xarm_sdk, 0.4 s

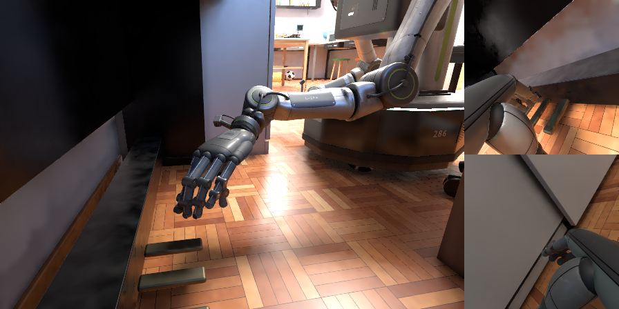R 313 -384 127, 75 56 -35, 51 -83 -22, 114, tips 18 -13 147, 25 124 148, 5 125 149, -15 125 145, -33 123 122. L 758 500 117, 24 26 -93, -64 -68 -35, 114, tips 18 10 148, 26 -123 149, 5 -123 149, -15 -122 145, -33 -118 125. Camera 786 958 376, -17 -93 -33, -98 18 -1
right.set_servo_cartesian([313.0, -383.5, 127.0, -148.7, -65.5, 2.8])
right.set_gripper_position(850)
right.move_thumb(17.8, -12.6, 147.0)
right.move_index(25.1, 124.1, 148.4)
right.move_middle(4.7, 124.6, 149.1)
right.move_ring(-14.9, 125.1, 144.7)
right.move_little(-33.4, 122.9, 122.4)
left.set_servo_cartesian([757.5, 500.4, 116.9, -159.2, 0.0, -42.9])
left.set_gripper_position(850)
left.move_thumb(17.7, 9.9, 147.8)
left.move_index(25.8, -122.9, 148.8)
left.move_middle(4.9, -123.4, 148.9)
left.move_ring(-15.0, -121.6, 145.0)
left.move_little(-32.6, -117.7, 125.0)

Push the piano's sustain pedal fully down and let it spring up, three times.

right.set_servo_cartesian([313.0, -383.6, 126.6, -148.8, -65.6, 2.8])
left.set_servo_cartesian([702.9, 432.8, 168.8, -158.3, 0.0, -46.4])
left.move_thumb(17.8, 12.3, 147.4)
left.move_index(25.1, -124.3, 148.7)
left.move_middle(4.4, -124.3, 148.9)
left.move_ring(-14.9, -124.9, 145.0)
left.move_little(-33.4, -123.5, 122.6)
